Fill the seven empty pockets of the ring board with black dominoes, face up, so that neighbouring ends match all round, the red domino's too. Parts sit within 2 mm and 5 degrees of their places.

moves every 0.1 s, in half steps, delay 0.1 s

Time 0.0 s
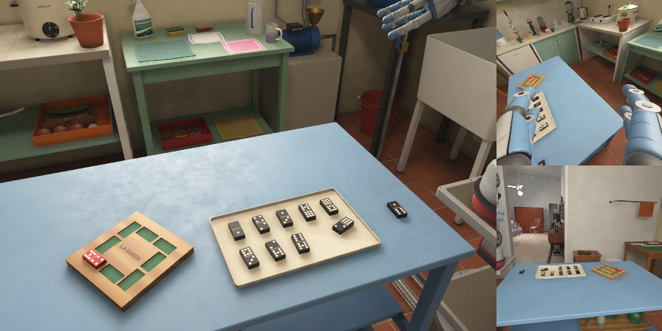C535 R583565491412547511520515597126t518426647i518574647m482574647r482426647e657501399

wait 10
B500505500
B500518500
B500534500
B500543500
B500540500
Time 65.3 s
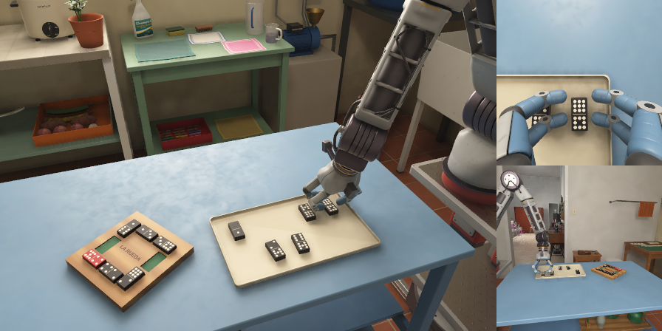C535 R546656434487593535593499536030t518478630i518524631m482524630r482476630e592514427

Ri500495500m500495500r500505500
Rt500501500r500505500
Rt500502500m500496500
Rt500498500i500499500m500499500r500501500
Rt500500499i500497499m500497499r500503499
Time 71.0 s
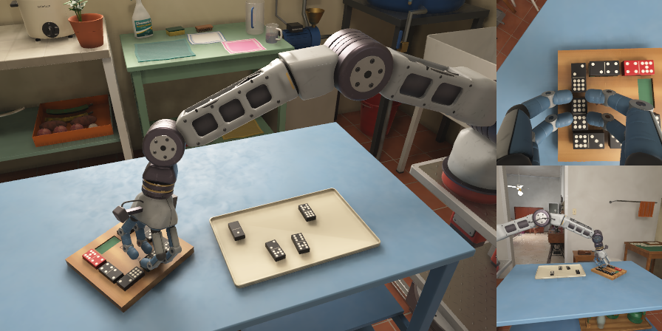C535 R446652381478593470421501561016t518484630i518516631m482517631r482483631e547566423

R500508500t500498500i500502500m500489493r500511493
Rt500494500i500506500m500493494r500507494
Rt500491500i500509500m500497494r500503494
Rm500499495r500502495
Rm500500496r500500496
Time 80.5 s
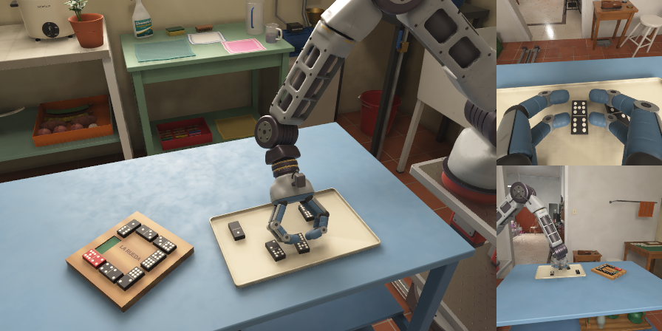C535 R527654396522567429404500471024t518480631i518520631m482520631r482480631e565533444

Rt500502500i500497500m500497500r500503500
Rt500499500m500499500r500501500
Rt500500499i500496498m500496498r500504498
Rt500503497i500493496m500492496r500508496
Rt500505496i500491495m500489494r500511494
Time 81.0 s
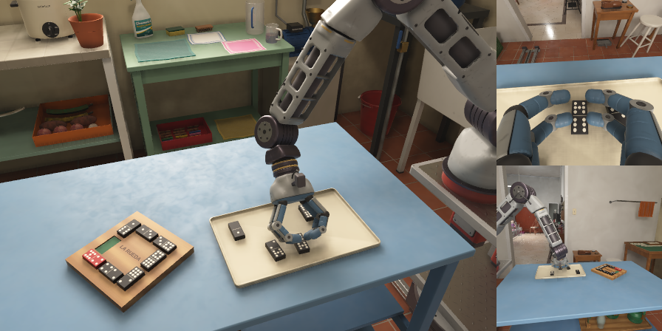C535 R527654396522567429404500471018t518481630i518515630m482517631r482482631e565533444

Rt500504498
Ri500497499m500490495r500510495
Rt500499503i500507504m500498500r500502500
Rt500498503
Ri500507504
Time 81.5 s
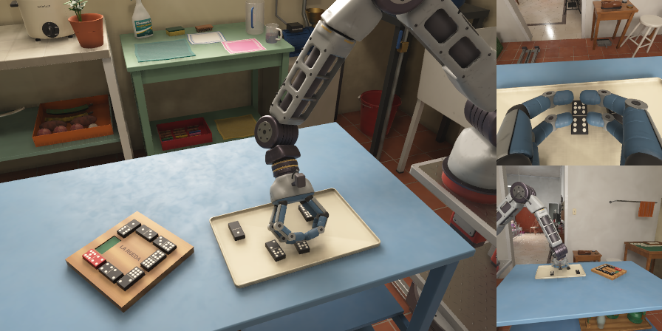C535 R527654396522567429404500471009t518485629i518511628m482517631r482482631e565533444

hold
R500496500r500503499
R496488499502502501500m500497499
R492474500501502503500
R468462501505510504500r500503499
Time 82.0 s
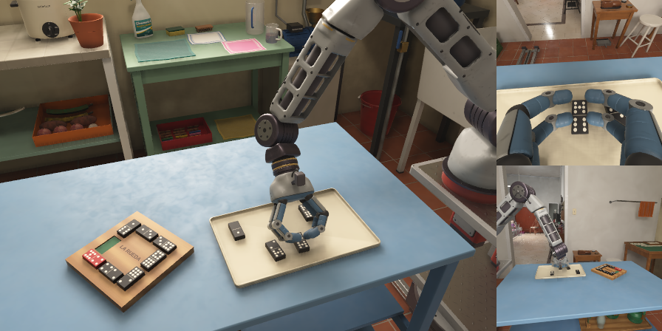C535 R527652395521567429404500472016t518484631i518515631m482518631r482483631e566532443

R432452504510520503500m500496498r500504499
R401454502513528500500
R382464503511532497500r500504498
R374476500509536497500
R372484502509536499500m500495497r500505497
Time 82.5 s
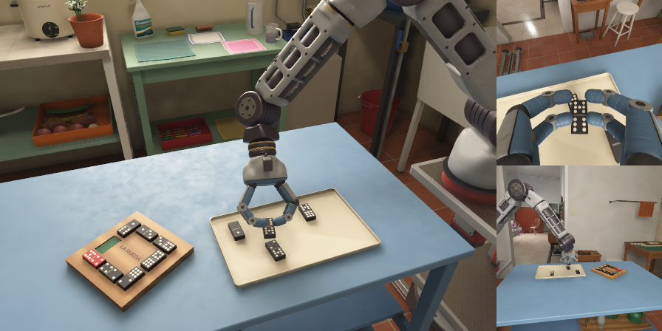C535 R506642396507573432400502491016t518484631i518516631m482517631r482483632e568529443

R372490500507536498500
R372494500504536499500
R371496497503534499500
R373498498500534500500m500494497r500506497
R371504497497534501500
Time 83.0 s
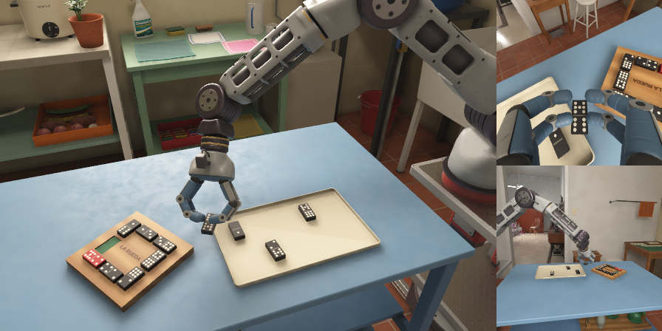C535 R473640395489576436402504521016t518484631i518516631m482517631r482483631e560539442

R373504498497532503500
R373508496496530505500
R376508495494530506500m500493497r500507496
R378514493493530508500
R384516495493528510500
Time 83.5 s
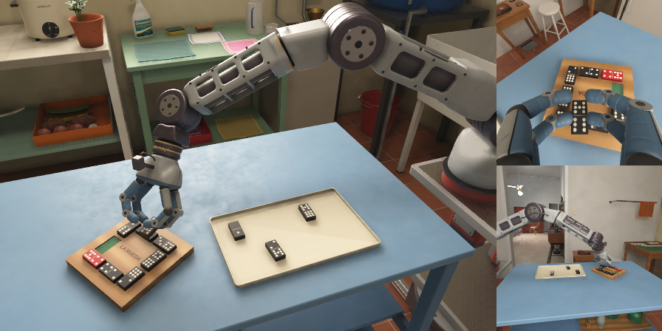C535 R441641394471574439411503546016t518484631i518516631m482517631r482483631e548558440

R399520494493522510500m500492496
R420520496493518510500
R445522495493512508500r500508496
R467520498496508507500
R484516499m500491496
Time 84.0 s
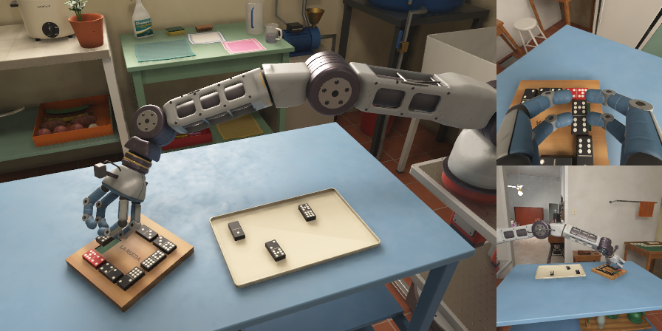C535 R420645393457568440419501559016t518484631i518516631m482518631r482483631e540582439

R494506500
Rr500509495
Rm500490495
hold
R500502500
R499510502501502496500
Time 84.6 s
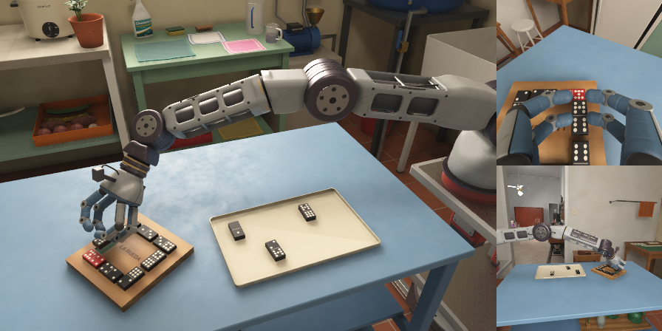C535 R419646393455567441420500560016t518484631i518516631m482518631r482483631e539585439

R499520502504502493500m500489495r500510495
R499520502
R500516500
R500508500m500489494
R500510500t500498500i500503500m500491494r500508495
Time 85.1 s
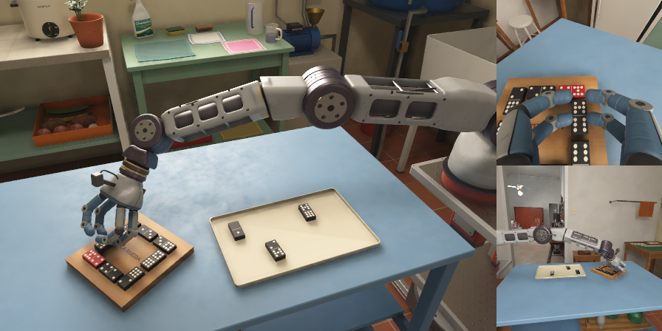C535 R419650394457569442421501561016t518484631i518516631m482517631r482483631e538589439

Rt500495500i500506500m500494495r500504495
Rt500491500i500509500m500499495r500500495
R500500500t500493500m500501496r500499496
Rm500502497r500498497
Rm500503499r500497499
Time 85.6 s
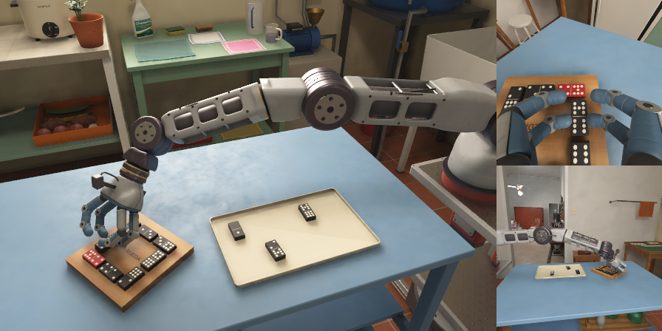C535 R419651393457569442420501561032t518476631i518524631m482518627r482481627e538590439

Rm500506502r500495502
Rm500506504r500495504
hold
hold
R500492500r500499501
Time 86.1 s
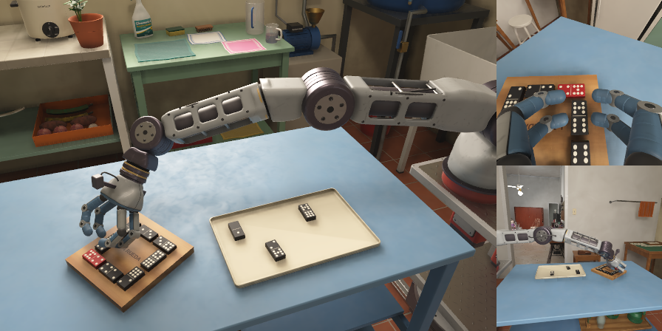C535 R419651393457569442420501561034t518475631i518525631m482524630r482476630e538590439

R500480500
R504460501
R508442502t500499500i500501500m500502500r500499500
R516420503t500498500i500503500m500503500r500497500
R523410505t500499500i500501500m500502500r500498500
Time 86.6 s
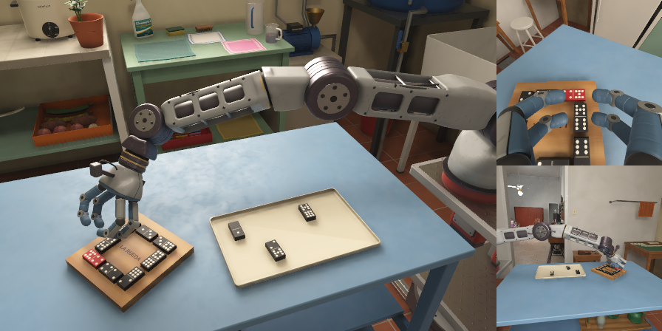C535 R420642394457569442420501561035t518474631i518525631m482525630r482475631e539584439

R533408508t500496500i500504500m500504500r500496500
R537416509t500499500i500501500m500501500r500499500
R532438506t500496500i500504500m500504500r500496500
R522458505
R512482502
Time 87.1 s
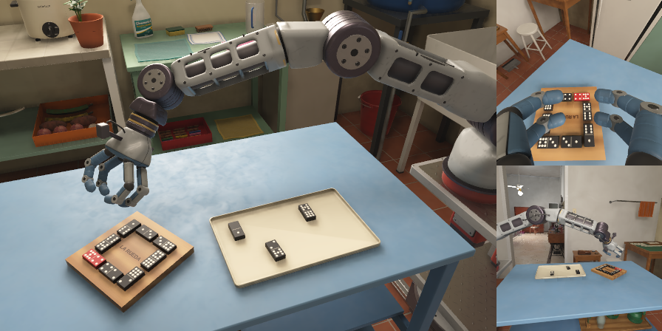C535 R428623395457569442421501561042t518471631i518529631m482529631r482471631e546562440

hold
hold
hold
hold
hold
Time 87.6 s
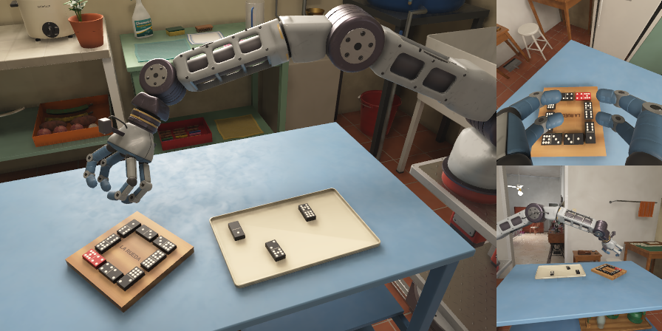C535 R429621396457569442420501561045t518469631i518531631m482531631r482469631e548559440

hold
hold
hold
hold
hold
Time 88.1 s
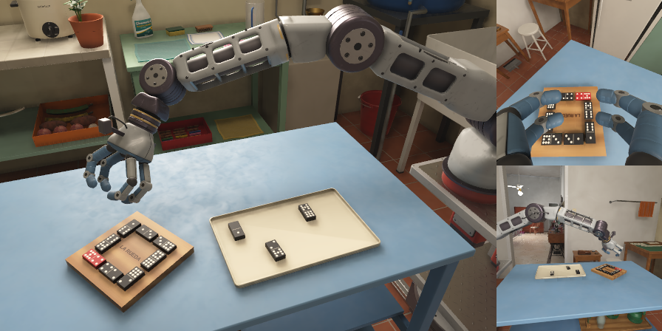C535 R429621396457569442420501561045t518469631i518531631m482531631r482469631e548559440

done
